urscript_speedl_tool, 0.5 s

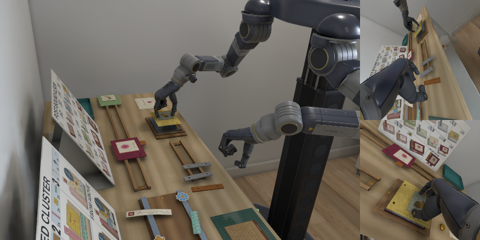R -39 577 1220, 2 100 -7, -94 0 -34, 31, tips 15 15 124, 15 77 125, 6 45 63, -10 42 56, -22 41 51. L 173 536 813, -32 94 -12, 56 9 -82, 20, tips 17 -23 107, 17 -71 108, 6 -44 74, -10 -40 66, -21 -39 59. Base. Camera 639, 2 44 90, 100 -4 0

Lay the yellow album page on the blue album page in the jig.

speedl(in_tool([-0.001, 0.002, 0.011, 0.00, 0.00, 0.00]), a=5) # right
rq_move(212) # right
set_thumb([0.000, 0.000, 0.000]) # right
set_index([0.000, 0.000, 0.000]) # right
set_middle([0.000, 0.000, 0.000]) # right
set_ring([0.000, 0.000, 0.000]) # right
set_little([0.000, 0.000, 0.000]) # right
speedl(in_tool([0.000, 0.000, 0.000, 0.00, 0.00, 0.00]), a=5) # left
rq_move(204) # left
set_thumb([0.000, 0.000, 0.000]) # left
set_index([0.000, 0.000, 0.000]) # left
set_middle([0.000, 0.000, 0.000]) # left
set_ring([0.000, 0.000, 0.000]) # left
set_little([0.000, 0.000, 0.000]) # left
set_base([0.000, 0.000, 0.000])
